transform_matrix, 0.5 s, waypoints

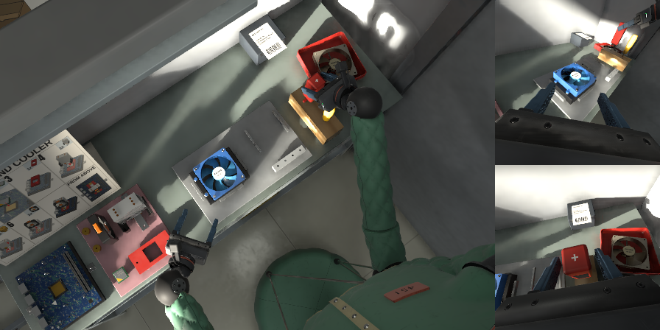R 670 -264 1003, 73 12 -67, 16 -99 0, 64. L 499 220 946, 63 -68 -38, -74 -67 0, 80. Base. Camera 330 166 2135, 19 -12 -97, -50 -87 0
right matrix: 0.662 0.161 0.732 0.670 0.110 -0.987 0.117 -0.264 0.741 0.004 -0.671 1.003; gripper: 0.064
left matrix: 0.251 -0.738 0.626 0.499 -0.280 -0.675 -0.683 0.220 0.927 -0.004 -0.376 0.946; gripper: 0.080
base: 0.000 0.000 0.000

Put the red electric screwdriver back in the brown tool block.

right matrix: 0.663 0.161 0.731 0.658 0.110 -0.987 0.117 -0.266 0.740 0.003 -0.672 1.014
left matrix: 0.250 -0.738 0.627 0.498 -0.280 -0.675 -0.683 0.220 0.927 -0.005 -0.375 0.946
